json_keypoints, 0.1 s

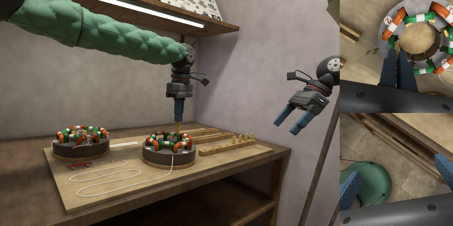R 414 -193 995, 27 47 -84, 86 -51 0, 110. L 629 71 987, 0 0 -100, -56 83 0, 4. Base. Camera -12 406 1115, 89 -42 -15, -42 -91 6
{"right": {"points": [380.6, -249.4, 1095.4, 357.6, -159.7, 995.1, 469.5, -225.9, 994.5]}, "left": {"points": [629.4, 71.2, 1106.7, 622.7, 81.0, 986.8, 636.0, 61.5, 986.7]}, "base": [0.0, 0.0, 0.000]}

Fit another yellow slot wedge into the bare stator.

{"right": {"points": [380.8, -249.5, 1095.3, 357.7, -159.8, 995.1, 469.6, -225.9, 994.4]}, "left": {"points": [629.4, 71.0, 1095.4, 623.8, 79.3, 975.4, 635.0, 62.7, 975.4]}}
